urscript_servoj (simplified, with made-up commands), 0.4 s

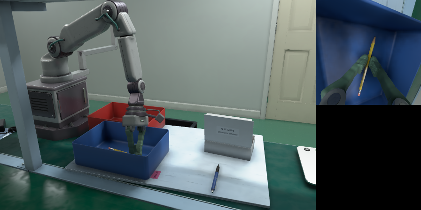R joints 8 62 108 87 -21 90, 415 -141 34, 12 -38 -92, -16 -92 36, 5. Camera 768 -794 456, -36 87 -33, 93 37 -3
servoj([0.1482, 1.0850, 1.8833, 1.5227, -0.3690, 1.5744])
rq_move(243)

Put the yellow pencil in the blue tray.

rq_move(207)
